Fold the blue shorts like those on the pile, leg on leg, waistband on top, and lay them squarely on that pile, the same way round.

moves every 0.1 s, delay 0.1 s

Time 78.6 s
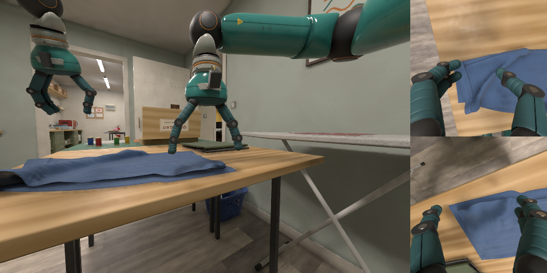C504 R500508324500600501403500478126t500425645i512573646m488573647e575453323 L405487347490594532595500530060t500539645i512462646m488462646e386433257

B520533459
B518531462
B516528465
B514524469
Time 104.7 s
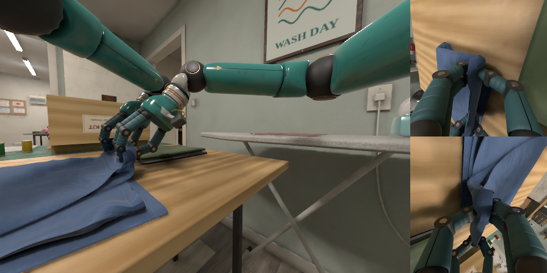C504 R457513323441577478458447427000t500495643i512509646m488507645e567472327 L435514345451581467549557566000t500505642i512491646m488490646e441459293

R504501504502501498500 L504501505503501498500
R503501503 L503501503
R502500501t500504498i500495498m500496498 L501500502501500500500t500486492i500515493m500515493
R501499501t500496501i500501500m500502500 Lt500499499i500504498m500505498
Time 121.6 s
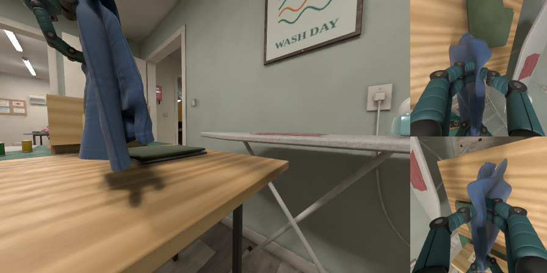C504 R459457302536587534436550441003t500490643i512510645m488510645e512414289 L431459333537587534563450559003t500510643i512489645m488490644e381431247

hold
hold
hold
hold
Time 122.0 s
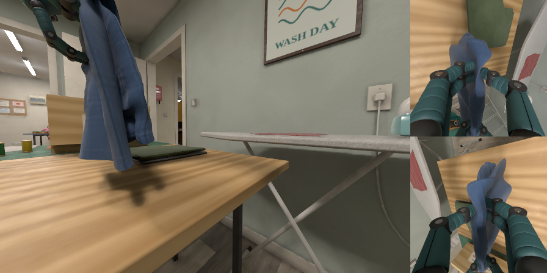C504 R459457302536587534436550441003t500490643i512510645m488510645e512414289 L431459333537587534563450559003t500510643i512489645m488490644e381431247

hold
hold
hold
hold
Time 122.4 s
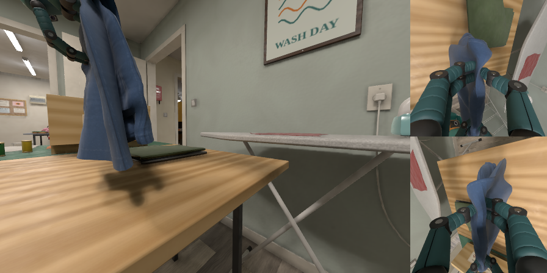C504 R459457302536587534436550441003t500490643i512510645m488510645e512414289 L431459333537587534563450559003t500510643i512489645m488490644e381431247

hold
hold
hold
hold
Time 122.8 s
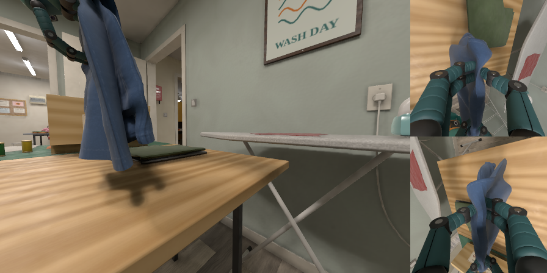C504 R459457302536587534436550441003t500490643i512510645m488510645e512414289 L431459333537587534563450559003t500510643i512489645m488490644e381431247

hold
B500499501
B502495506
B505489513
B509483520
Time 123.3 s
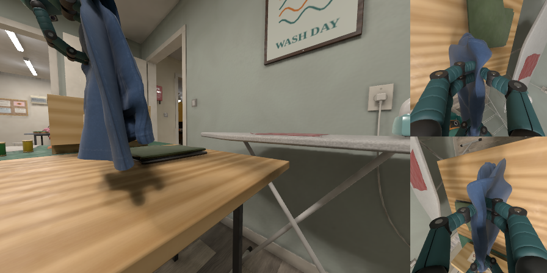C504 R459457302536587534437550441003t500490643i512510645m488510645e512414290 L431459333537586534563450559003t500510643i512489645m488490644e381431247

R501500502 B511478526
B513474532
B515471537
B517468540
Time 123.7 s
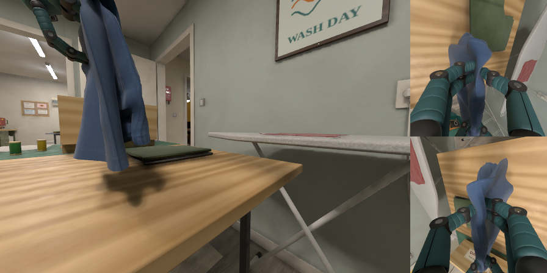C504 R459457302536587534436550441003t500490643i512510645m488510645e512414290 L431459333537587534563450559003t500510643i512489645m488490644e382431247

B518467542
B518466543
B518466542
B517467540
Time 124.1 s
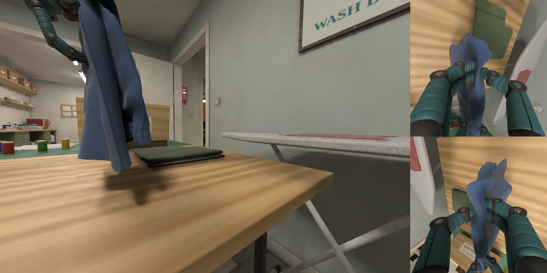C504 R459457302536587534436550441003t500490643i512510645m488510645e512414290 L431459333537587534563450559003t500509643i512489645m488490644e382431247

B516470537
B514473533
B511478528
B508483522
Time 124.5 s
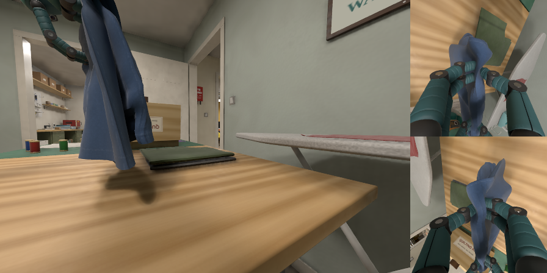C504 R459457302536587534436550441003t500490643i512510645m488510645e512414289 L431459333537587534563450559003t500509643i512489645m488490644e381431247

B506488515
B503493508
hold
hold
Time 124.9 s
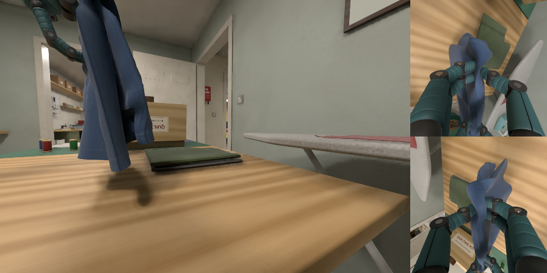C504 R459457302536587534436550441003t500490643i512510645m488510645e512414288 L431459333536587534563450559003t500509643i512489645m488490644e381431247

hold
hold
hold
hold
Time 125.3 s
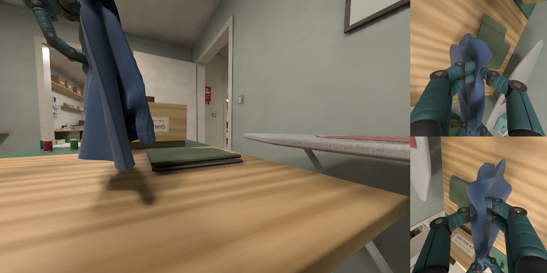C504 R459457302536587534436550441003t500490643i512510645m488510645e512414289 L431459333537587534563450559003t500509643i512489645m488490644e381431247

hold
hold
hold
hold
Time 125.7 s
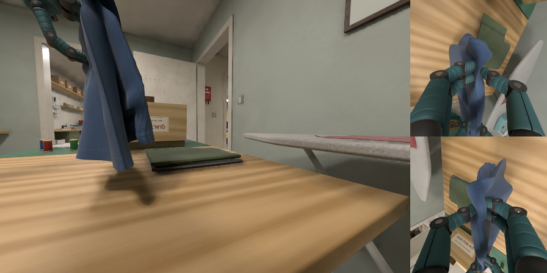C504 R459457302536587534436550441003t500490643i512510645m488510645e512414289 L431459333537587534563450559003t500509643i512489645m488490644e381431247

R501500502500499500500 L500500501500499500500
R502499504500498499500 L500499502500498500500
R503499506500497499500 L501498504500498499500
R504499508501497500500 L501498505501497499500
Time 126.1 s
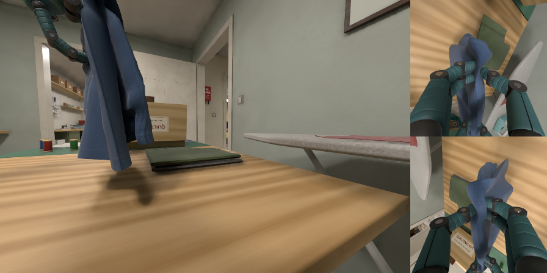C504 R459457304536587535438550439003t500490643i512510645m488510645e513414289 L431459334536586535562450560003t500509643i512489645m488490644e381431248

R505498510501496500500 L501499506501496499500
R506498511501495499500 L501498506501495500500
R507498513501495499500 L501497508500494500500
R507498516501494499500 L502497509501494499500
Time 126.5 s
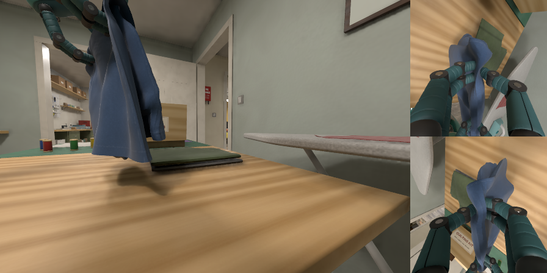C504 R462456309534586539443551436003t500490643i512510645m488510645e516413292 L431458337534586538557449564003t500509643i512489645m488490644e382430249

R508497518501493499500 L502497510501493499500
R509497519501492499500 L502497510501492499500
R510497521501492499500 L503497511501492499500
R511497523501491499500 L503497513501491499500
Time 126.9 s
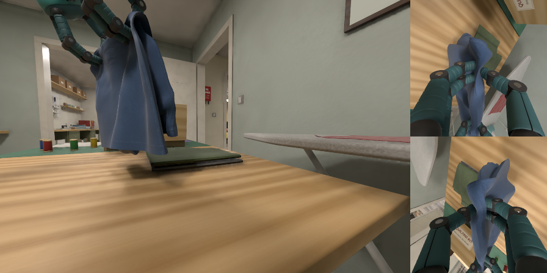C504 R466455318531585543451553431003t500490643i512510645m488510645e522413296 L433457341530585543549447569003t500509643i512489645m488490644e384429251

R511497525501490499500 L503496514502490499500
R511497527502489499500 L504496514502490499500m500517492
R512497530502489499500 L504496515502489499500
R513496532502488500500 L505497516502488499500
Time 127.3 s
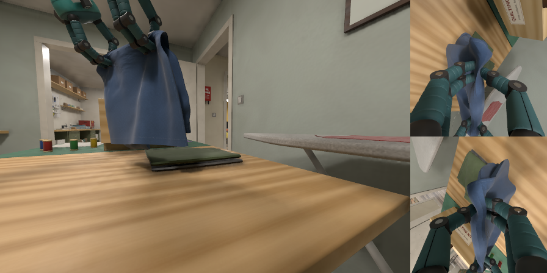C504 R470454330524583550464555425003t500490643i512510645m488510645e531413301 L434455348524583550537445575003t500509643i512489645m488490644e388427254

R514497533502487499500 L506497517502487499500e510499511
R514498534502487499500 L507497517502487499500
R513499536502487499500 L507498518502486499500
R512498536502487500500 L508498518503486499500
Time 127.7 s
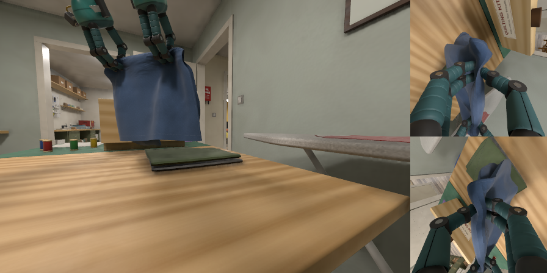C504 R476453345515582556479558421003t500490643i512510645m488510645e541416306 L437454356515582556521442579003t500509643i512489645m488490644e394425259

R512499535503487500500 L508499517503487499500
R512500536503486500500 L508500517503487499500
R511502536502486500500e522514513 L509501517502487500500
R511502536502487500500e520517513 L510501517502486500500
